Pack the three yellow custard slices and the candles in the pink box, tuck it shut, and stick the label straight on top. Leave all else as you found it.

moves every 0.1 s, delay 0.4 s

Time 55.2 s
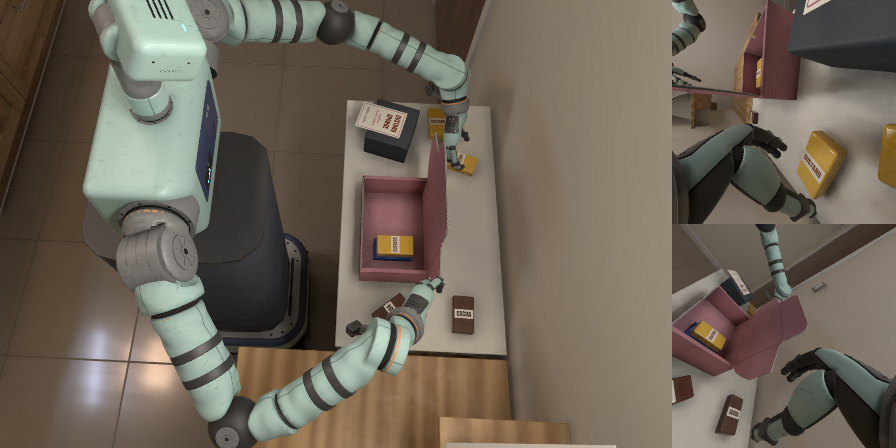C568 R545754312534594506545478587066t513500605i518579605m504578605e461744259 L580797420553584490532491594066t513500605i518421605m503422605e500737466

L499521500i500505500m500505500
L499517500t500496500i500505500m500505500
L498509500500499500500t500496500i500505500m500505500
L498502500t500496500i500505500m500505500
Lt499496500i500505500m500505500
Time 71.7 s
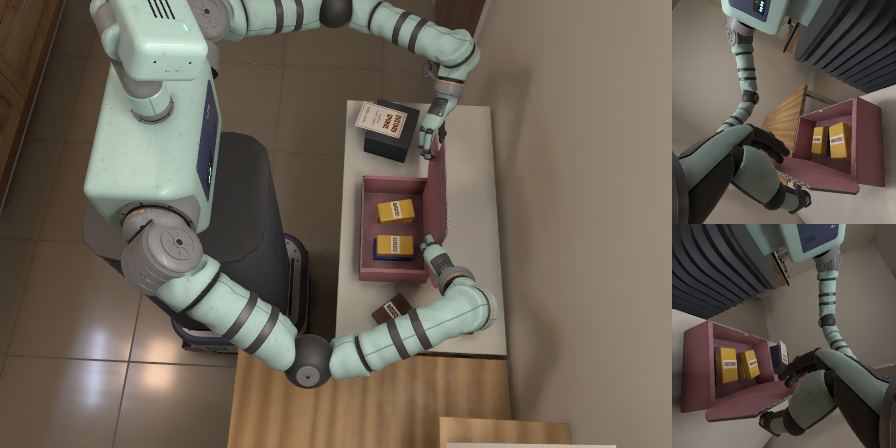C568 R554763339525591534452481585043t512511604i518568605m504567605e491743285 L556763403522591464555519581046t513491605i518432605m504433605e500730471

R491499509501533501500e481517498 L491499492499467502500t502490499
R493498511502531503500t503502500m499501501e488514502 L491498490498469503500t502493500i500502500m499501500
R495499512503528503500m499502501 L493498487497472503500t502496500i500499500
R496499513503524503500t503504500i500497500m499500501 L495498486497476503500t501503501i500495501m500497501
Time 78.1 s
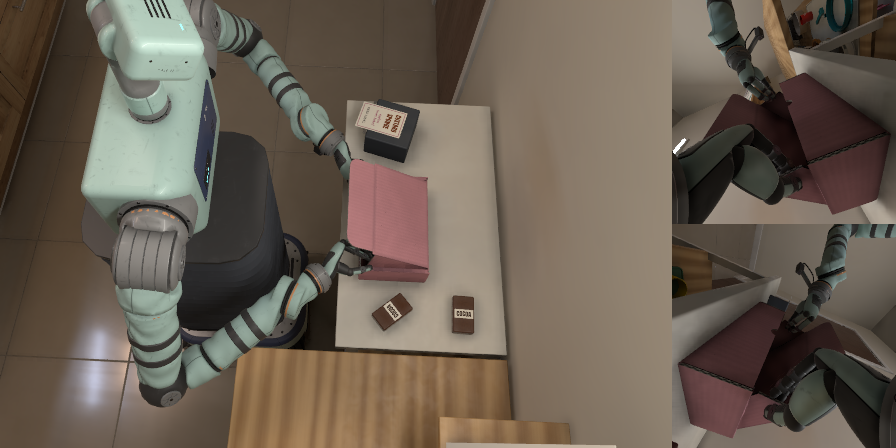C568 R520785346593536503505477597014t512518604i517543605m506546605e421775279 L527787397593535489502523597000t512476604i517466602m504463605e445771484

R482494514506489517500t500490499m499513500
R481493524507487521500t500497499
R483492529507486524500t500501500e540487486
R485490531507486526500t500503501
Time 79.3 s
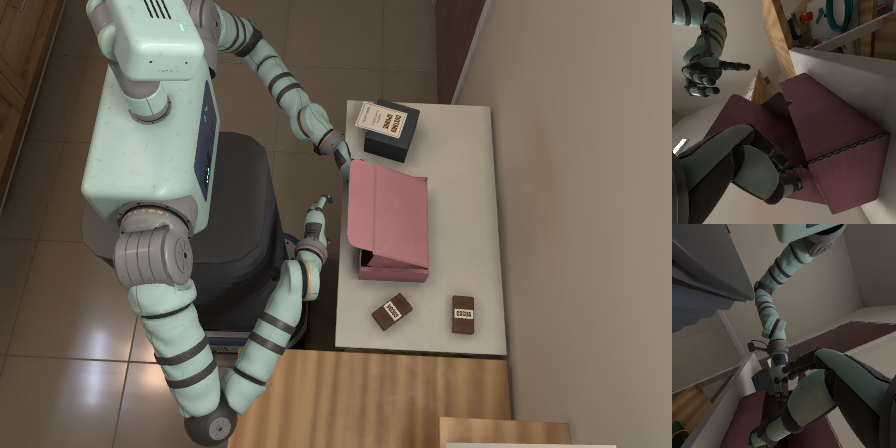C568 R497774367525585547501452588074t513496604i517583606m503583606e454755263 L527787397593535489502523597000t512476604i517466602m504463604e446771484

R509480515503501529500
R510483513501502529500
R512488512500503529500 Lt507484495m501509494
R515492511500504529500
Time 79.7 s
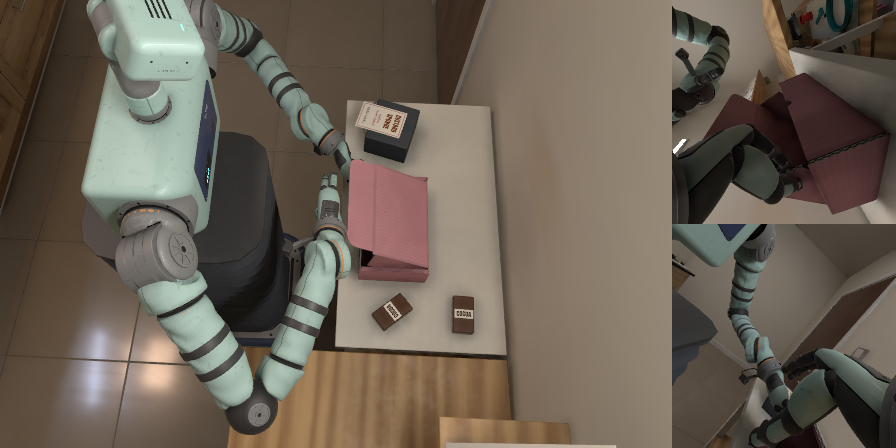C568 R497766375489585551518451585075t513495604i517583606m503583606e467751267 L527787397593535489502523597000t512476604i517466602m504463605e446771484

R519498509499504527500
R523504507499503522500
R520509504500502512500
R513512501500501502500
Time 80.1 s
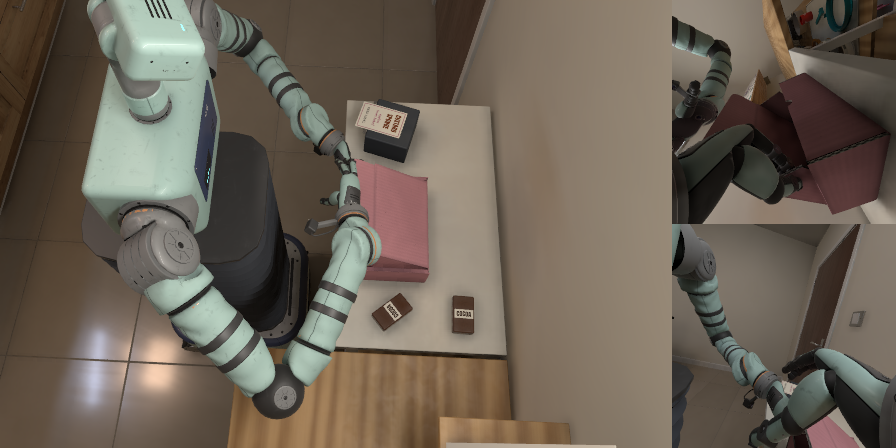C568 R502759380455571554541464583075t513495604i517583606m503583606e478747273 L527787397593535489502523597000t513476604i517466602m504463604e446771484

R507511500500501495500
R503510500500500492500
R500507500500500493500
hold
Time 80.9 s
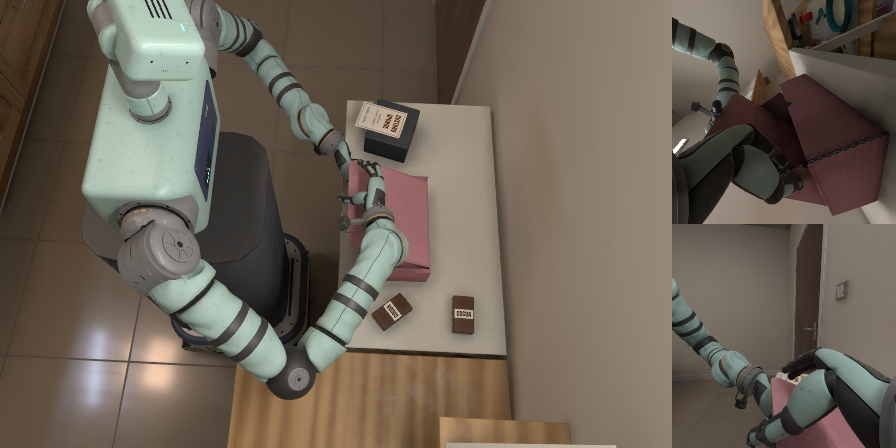C568 R512766383444562555550472582075t515495604i517583606m503583606e483750281 L527787397593535489502523597000t513476604i517466602m503463604e446771484

Rt496503500 L498498500t500501500i500499500m500499500
L497498501t500501500
Rt496502500 L497498501t500501500i501499501m499498500
Rt496502500 L495497500t500501500i500498501m500498500
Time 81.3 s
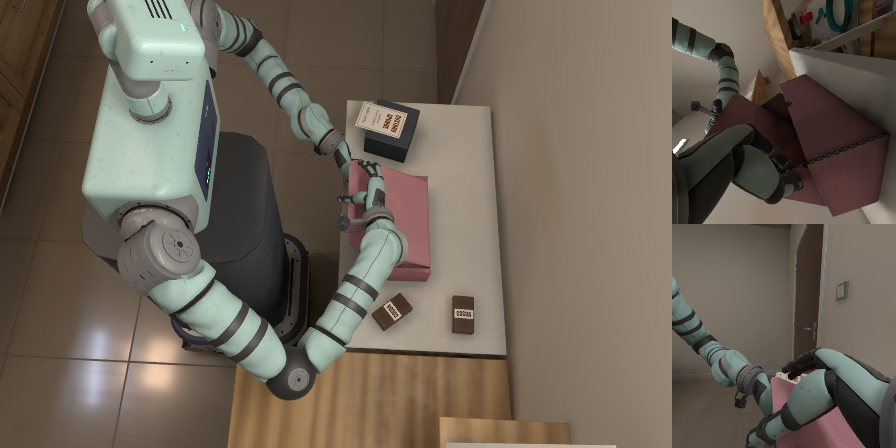C568 R512766383444562555550473582076t514494605i517583606m503583606e483750281 L527787397593535489502523597000t513476604i517466602m503463604e446771484

L492496501t500503500i500497501m500496500
Rt496502500 L486494506t500509500i501482503m500485500
L480491512t500513500i501478502m500480501
Rt496500500 L475490524501501502500t500516500i500473501m500479500
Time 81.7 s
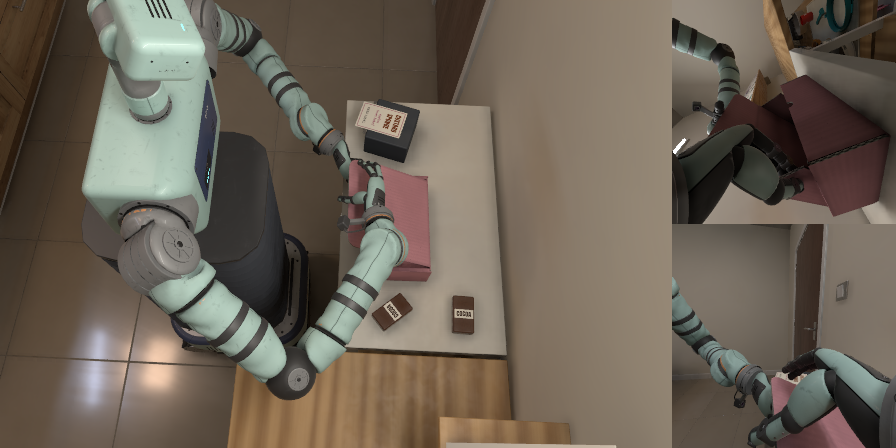C568 R512766383445562555550473582074t514496605i517583606m503583606e483750281 L526787397593535489502523597003t513478604i518464603m503461605e445771484

L473491537502502506500t500517500i499476500m500481501
L475490539503502511500t500516500i499478500m500479500
L478488533503502516500t500516499i500480500m500478500
L492487525503501519500i500485500m500483500
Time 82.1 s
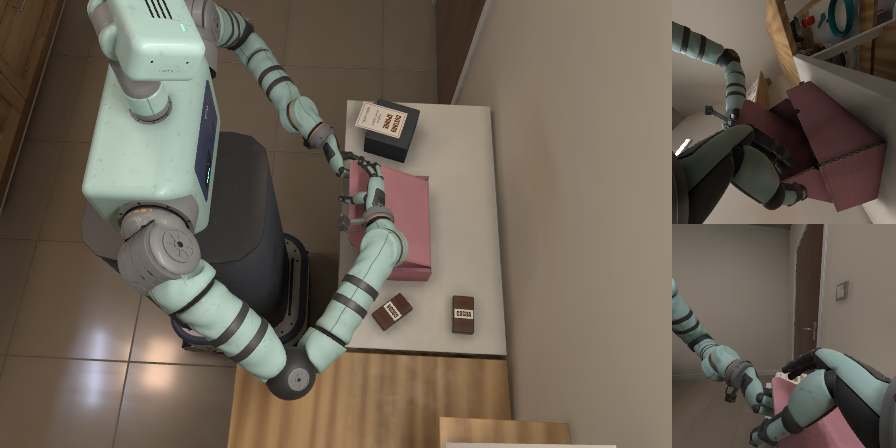C568 R512766383444562555550473582073t512497605i517583606m503583606e483750281 L519784401593536489502523597028t513487604i519448606m503446605e440770487

Rt499501500 L510486519504499520500
R500499499t499501499 L523487514504496519500t500501500
L529488508503495516500t500499501
L533488504502495514500t500497501
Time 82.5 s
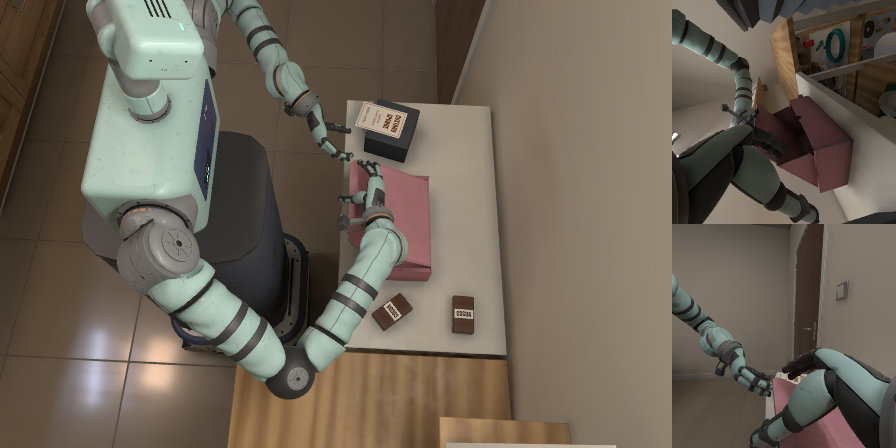C568 R512766383445562555550473582075t511495605i517583606m503583606e483750281 L508781416583554488501520598074t512507604i518420606m503421606e436750505

L535489501502496513500
Rt499499500 L537490496503498512500
L539491492503499512500
Rt499498500 L541492487503500512500
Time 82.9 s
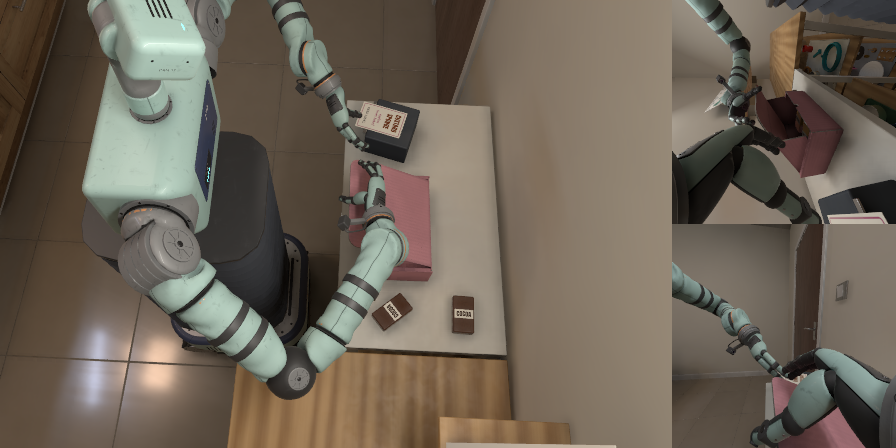C568 R512766383444562555550473582073t512497604i517583606m503583606e483750281 L521776422565576496490514599081t512509604i518415605m503415606e458726509

L542493482503502512500
L541495476502504512500
L539497472501505512500
L534500467499506512500
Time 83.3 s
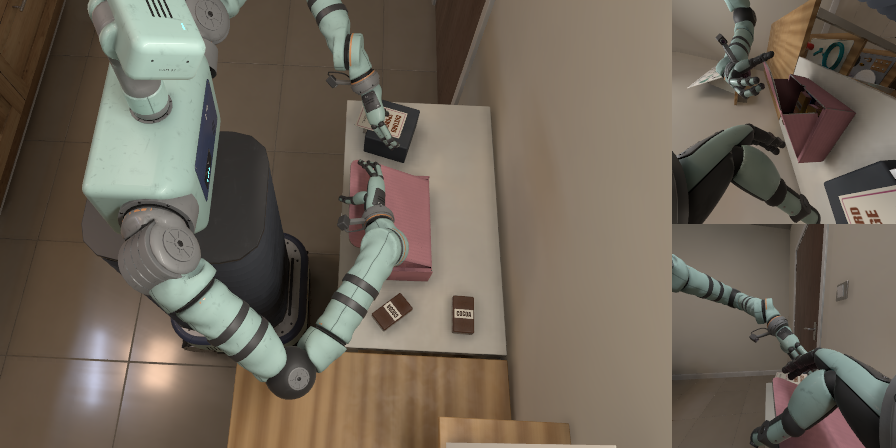C568 R512766383444562555550473582074t512496604i517583606m503583606e483750281 L536774421551586501486508599080t513507604i518415605m503415606e472719504

L530504462497507512500
Rt500499500 L522510458493507512500
L515515455489506512500
L508522456486505511500
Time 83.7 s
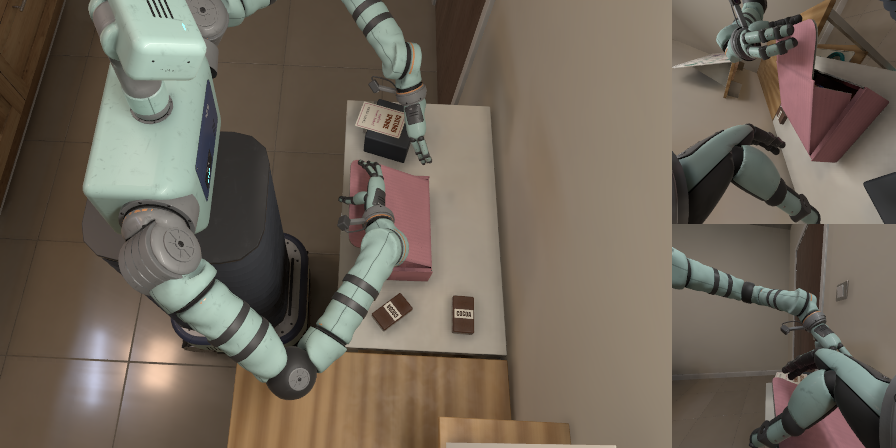C568 R512766383444562555550473582075t512495604i517583606m503583606e483750281 L554773410535594500492503600080t513507604i518415605m503415606e491714490

Rt499500501 L502528458484504510500
L497530468487503508500
L496529481492501505500
Rt499502500 L496526492496500502500
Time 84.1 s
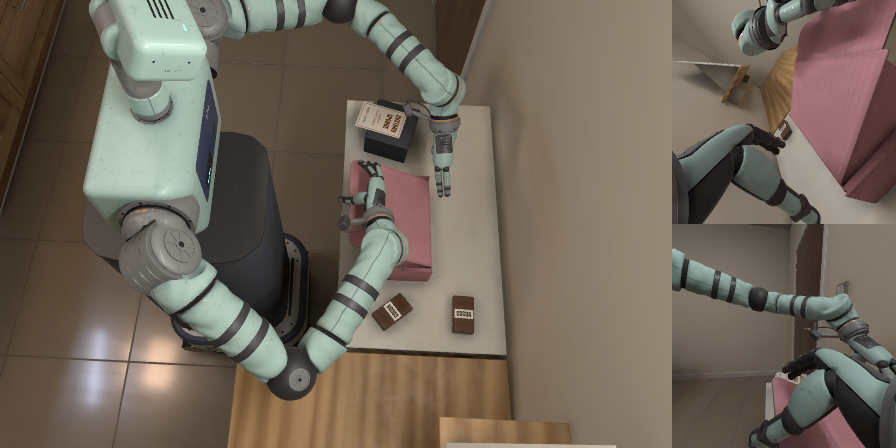C568 R512766383444562555550472582075t513495604i517583606m503583606e483750281 L563781388513598483502517598080t513507604i518415605m503415606e504728463

L497523498
L495517501
L491509501
L491503501
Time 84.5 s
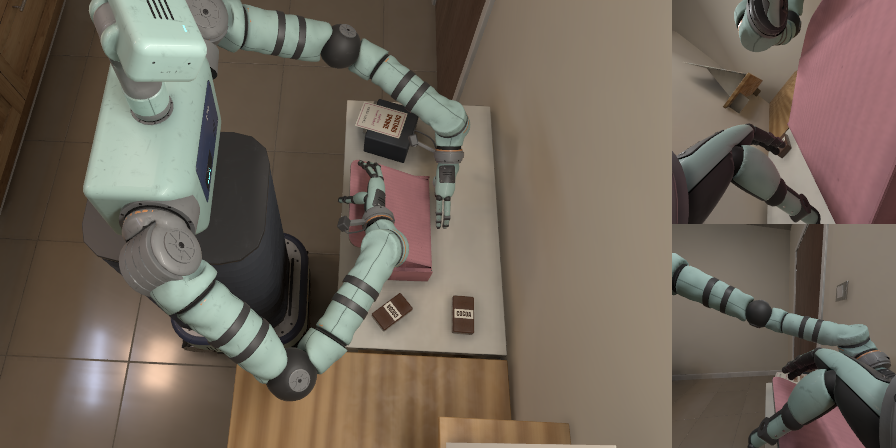C568 R512766383444562555550472582075t513495605i517583606m503583606e483750281 L562792378504595470503530595080t513507604i518415605m503415606e504739451

hold
hold
R498504500500498493500 Lt501500500
R496510501501496486500
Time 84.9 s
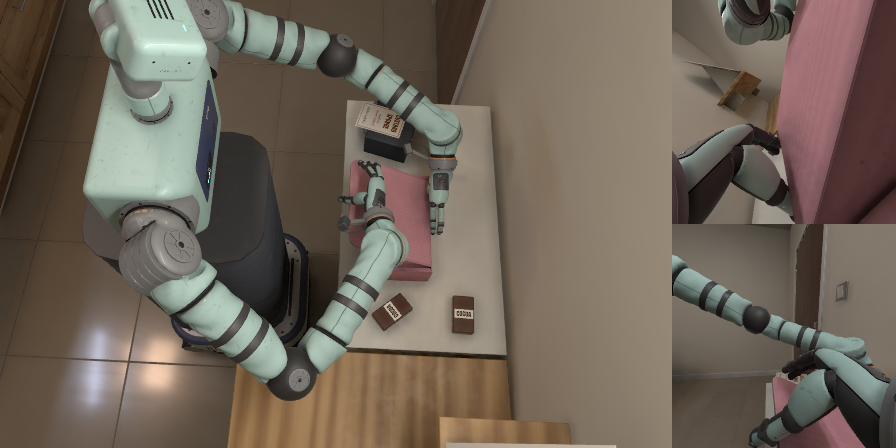C568 R512766383444562555550472582074t513496605i517583606m503583606e483750281 L560799378505595469503531595080t512507604i517414605m503415606e502744449

R493514501501496480500 Li502500500
R492516501501497476500 Lt502500500
R494515500501496476500t491502500
R497512500501496477500t489502500 Li503500500
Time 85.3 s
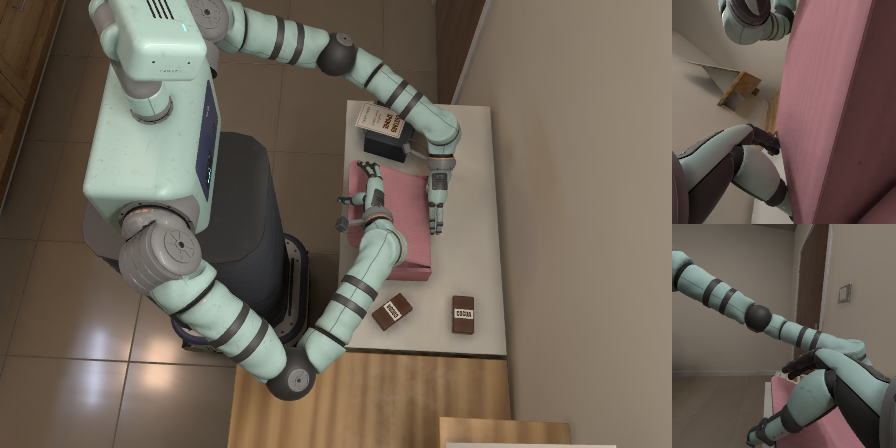C568 R511767383448566554547469583075t516495605i517583606m503583606e482750281 L560799378504595469503531595080t512507604i517414605m503415606e501744450

R500509500501496479500 Lt502501500
R503507500501495482500t486503500 Lt503502500
R507507500501494484500t484503500 Li504499500
R511508501501494486500t481503500
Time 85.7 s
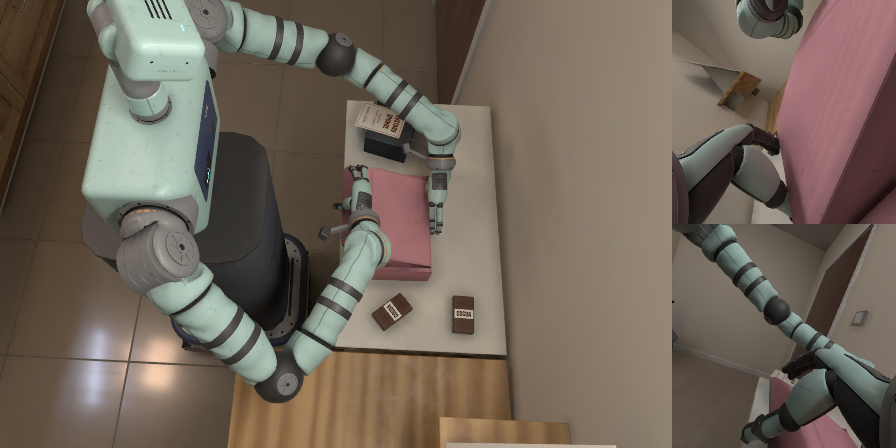C568 R509774383470579553530455584076t521494604i517583606m503583606e477756280 L560799378504595469502531595078t512506604i516415605m503415606e501744449

R515509501501493490500t478504500 Lt505500500
R515508501501493494500t478504499 Lt506500500
R513506501501494496500t482504498 L497499500500500499500i505499499
R509502500501496497500 Li505499500
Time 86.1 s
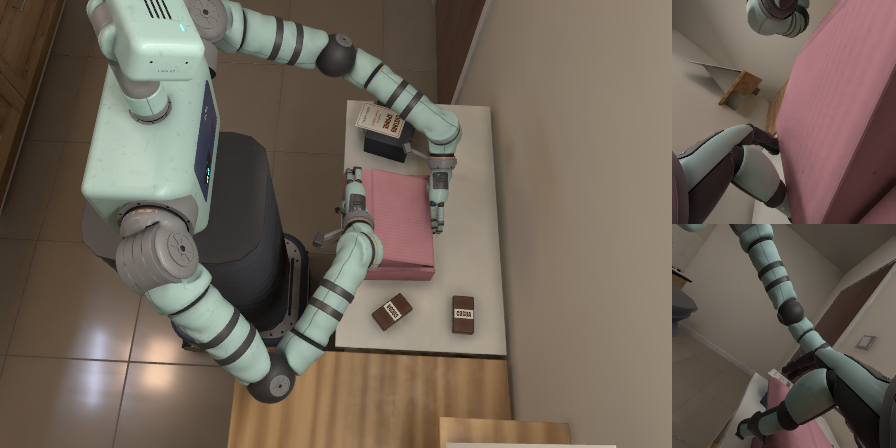C568 R510777383488584553514449585076t527494604i517583606m503583606e473759280 L560798378504595469502531595080t510508604i515415605m503415606e502744449

R499488499500500498500t492502499
R490474498499504498500t498500500 Lt501501500
R487467498499507498500t501499500 Li502500500
R490465498500509498500t503498500 L497499500t498500500i501501500
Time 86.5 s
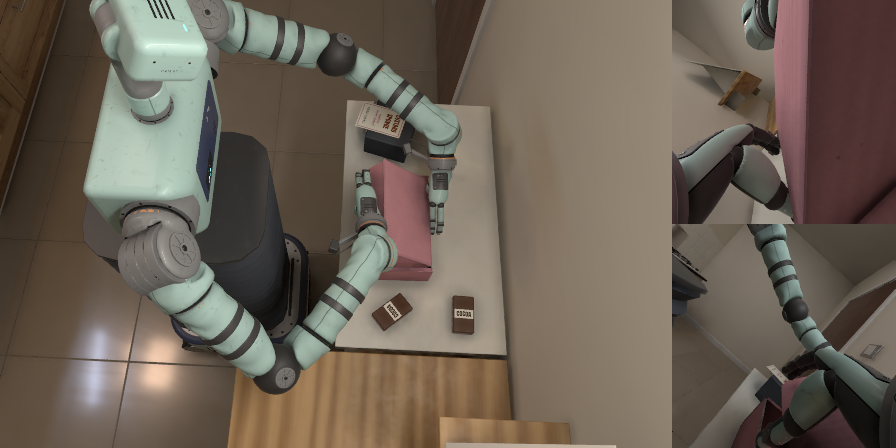C568 R516781383491584553504447585072t504498604i517583606m503583606e475761284 L560799378504595469502531595079t515507604i518415605m503415606e501744449

R495461499499511497500t505498500e504485489 Lt497499500i500501500
R500458500499513497500t507498501
R507459500499515497500t508498501 Li499498499
R512464500499515497500t507499501
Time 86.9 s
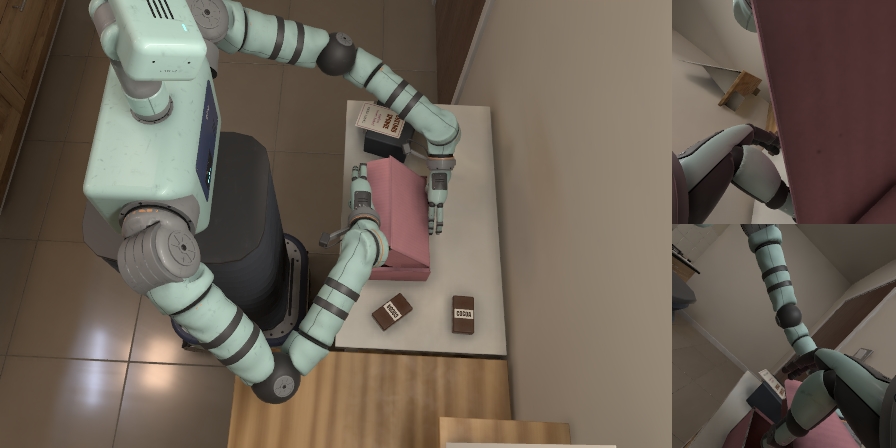C568 R513769382499585553511448585072t502498603i517583606m503583606e476755278 L560799378505595469502531595081t516508604i520414605m503415606e501744450

R517473500499515497500 Li499496498
R520485500499514497500 Li499496497
R517499500499512497500 Li499497498
R511511499499509498500 Li499498499
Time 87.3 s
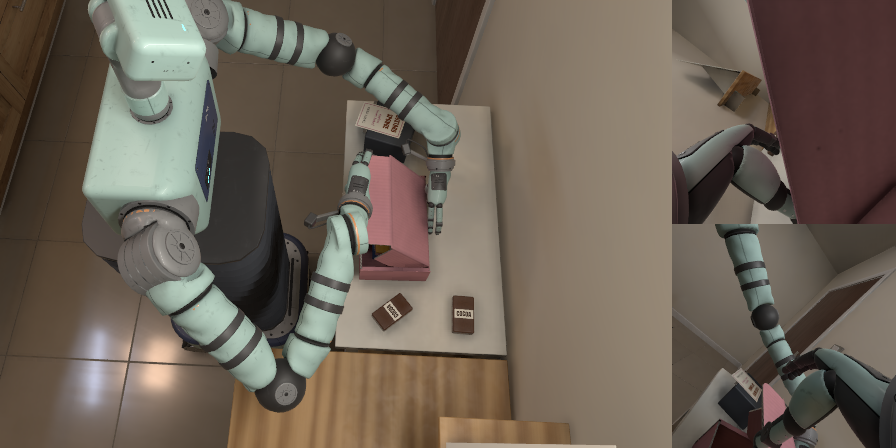C568 R516754381512586550524449582074t509496604i517583606m503583606e478750276 L559799378505595469502531595078t513507604i519417606m503415606e501744450

R502520499500506499500 Li500499500
R495524500500503499500 Li500500501
R493525501
R494524500
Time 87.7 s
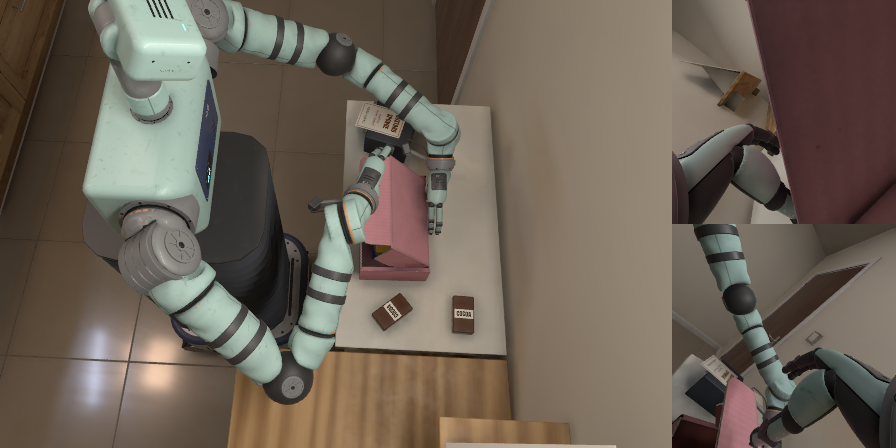C568 R524750381525586545538449577074t512496605i517583606m503583606e481750279 L560799378505595469503531595079t513507604i518415605m503415606e501744450

R497524500e485515503
R499524501t499499500e487514504
R502524500e491509502
R505522500e494506501
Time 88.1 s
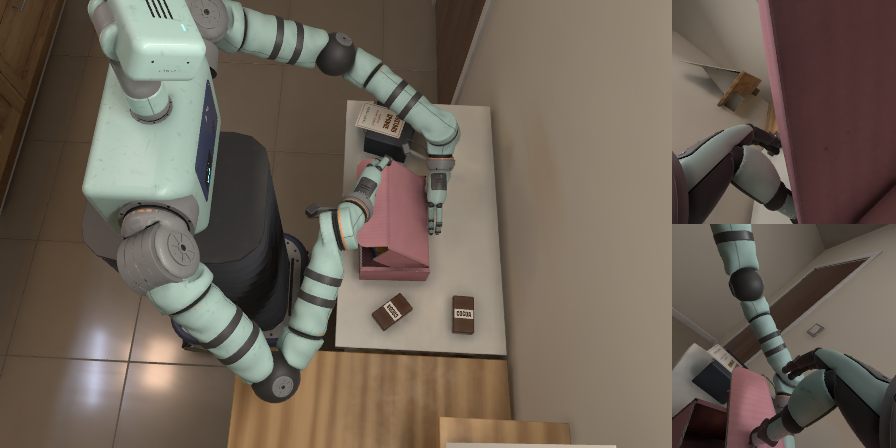C568 R523762381528586543541449576074t513496605i517583606m503583606e474759280 L559799378505595469503531595080t513507604i518414605m503415606e501744450

R507519500e497503502
R506517500499499499500t495501500e500500501
R501517501497496497500e504496498 Li501501500
R497516502496493496500t493503499e507493496
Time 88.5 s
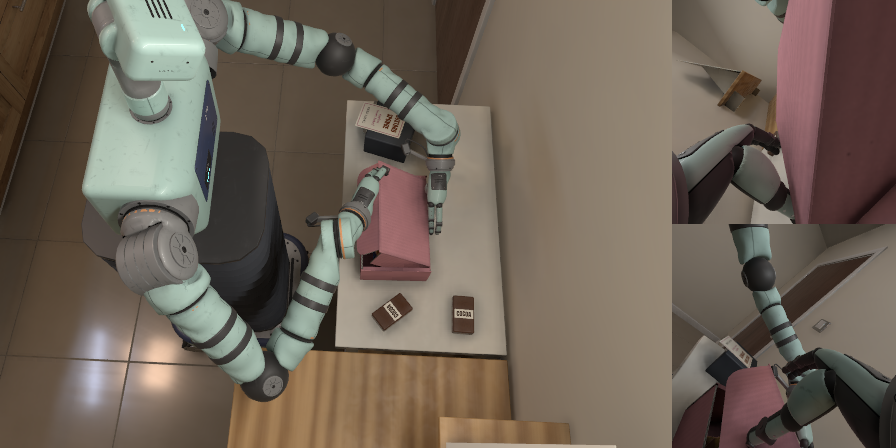C568 R523771381527586543541449576075t516495605i517583606m503583606e470763281 L559799378505595469502531595080t513507604i517414605m503415606e501744450

R495514502496494497500t492503499
R495512502498496498500t491503499
R496507501
Rt492503500 Li502498499
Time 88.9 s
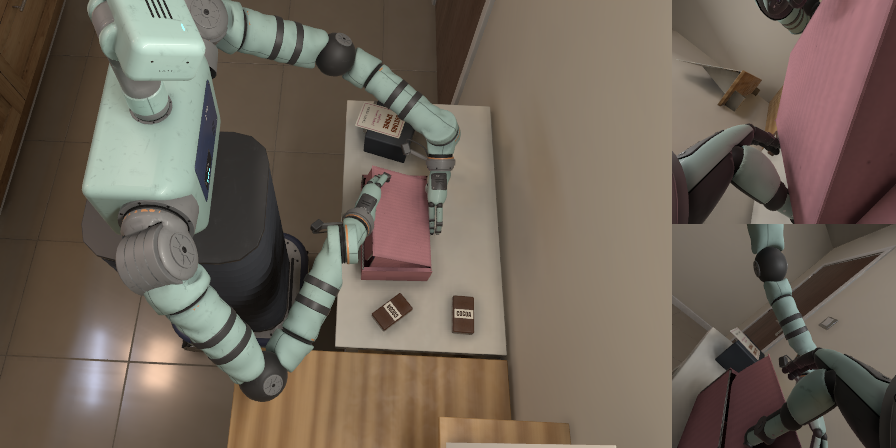C568 R525780381528587542537450579076t517494605i517583606m503583606e469763281 L560799378505595469502531595079t513507604i517415605m503415606e501744450

hold
hold
R496499503500507501500t493500500i500502499m500502499 L501496500t500493501i501505500m500504500
R492499505501515503500 L505493500t500487500i501512500m500510499
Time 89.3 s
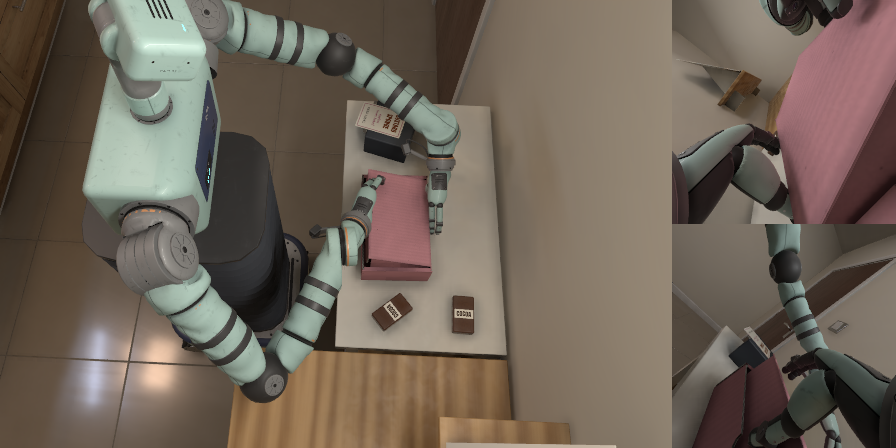C568 R523784381527587541532452581074t513496604i517583606m503583606e469763281 L560799378505595469502531595079t513507604i517416605m503415606e501744450

R490501506501518503500m500502500 L508484501500500499500t500487500i500514500m500511499
R490505505501517502500t503499500i500501500 L511475503499500497500t500490500i500513501m500511500
R491511503501511501500t506499500 L520472508498500492500t500490500i500513500m500512500
R491518502500506501500t506499501i501498501 L531473514497498487500t500489500i500505500m500512500e506486497
R493521501 L539479522495496483500t500495500i500505500m500505500
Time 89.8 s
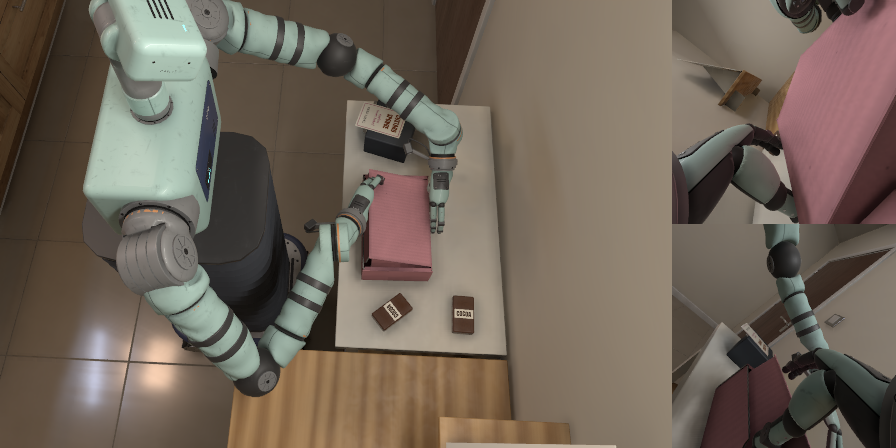C568 R521784382529588538543453577076t507495604i517584605m503584605e463770285 L561798378504595469503531595070t513501605i518420605m503418606e502743449

R495519501i501497501 L539483530492495481500t500497500i500503500m500505500
R497515501i501497501m500499500 L520484533490494487500t500501500i500501500m500501500
R498510501i501496501 L498480533489493495500t500493499i500505499m500503499
R498505501 L481477532489494502500t500498500i500501500m500502500
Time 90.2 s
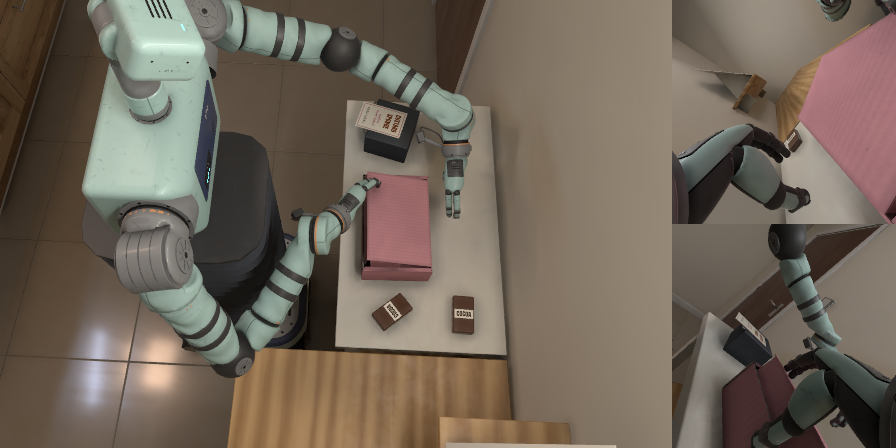C568 R518789383533588533557453567079t511495604i517587605m503585605e450779294 L571787381515593466505533594041t513488605i518436605m503433605e504738449

R498499501i501497501 L470475529489495507500t500495500i500503500
R499492500 L462474526490495510500t501490498i500507499m500504499
R499486499 L457474524491495511500t500501500i500499500m500500501
R499480499i500501500 L454474522493494512500t500503500m500499500
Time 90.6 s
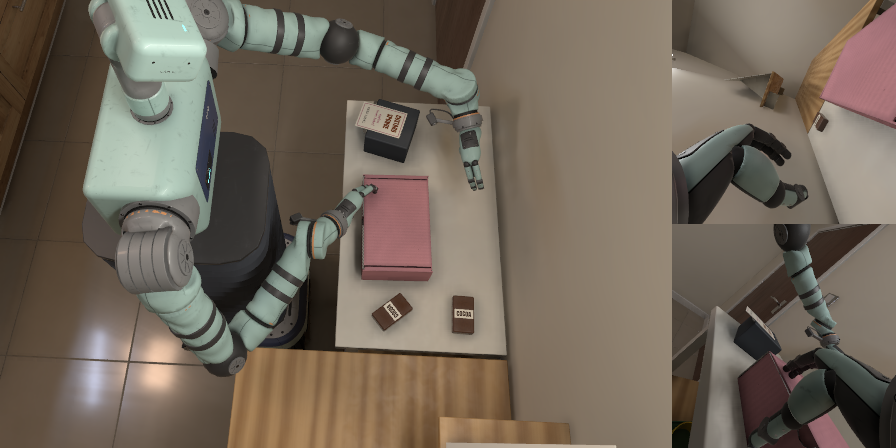C568 R517797384534588533557453567078t512494605i518585605m503585605e447780294 L581779394535583457504545589035t513485605i518438605m504437605e501740458

R499478500 L451474521494493512500
R500486500 L448474520496492512500
R499495499 L446474520497491512500
R499498499 L447476518498491511500
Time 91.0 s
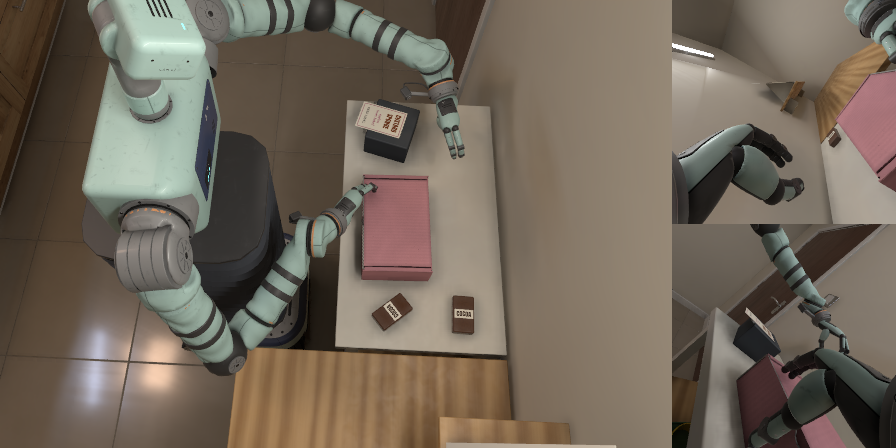C568 R516794384533588533557453567076t512494605i518583606m503585605e448780294 L566768406530580448490557582023t513477604i518443605m504440605e489742481

L452478514499491510500
L470486506499495507500
L489495500499499503500e494490504
hold
